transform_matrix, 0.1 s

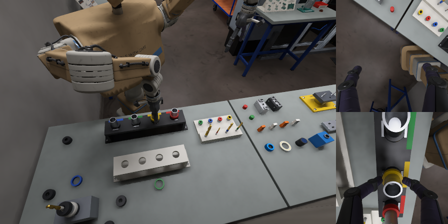R 290 -79 116, -1 1 -100, -81 58 1, 39, tips 0 -27 146, 0 28 146. L 367 422 333, 0 0 -100, 0 -100 0, 126, tips 0 75 146, 0 -74 147. Base. Camera 621 -352 738, -40 44 -81, 73 69 2
right matrix: -0.580 -0.814 -0.008 0.290 -0.815 0.580 0.011 -0.079 -0.004 0.013 -1.000 0.116; gripper: 0.039; thumb: 0.000 -0.027 0.146; index: 0.000 0.028 0.146
left matrix: 1.000 0.000 -0.002 0.367 0.000 -1.000 -0.002 0.422 -0.002 0.002 -1.000 0.333; gripper: 0.126; thumb: 0.000 0.075 0.146; index: 0.000 -0.074 0.147
base: 0.000 0.000 0.000

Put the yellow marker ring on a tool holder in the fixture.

right matrix: -0.580 -0.814 -0.008 0.290 -0.814 0.580 0.011 -0.079 -0.004 0.012 -1.000 0.117; gripper: 0.044; thumb: 0.000 -0.031 0.146; index: 0.000 0.032 0.146
left matrix: 1.000 0.000 -0.002 0.368 0.000 -1.000 -0.002 0.422 -0.002 0.002 -1.000 0.333
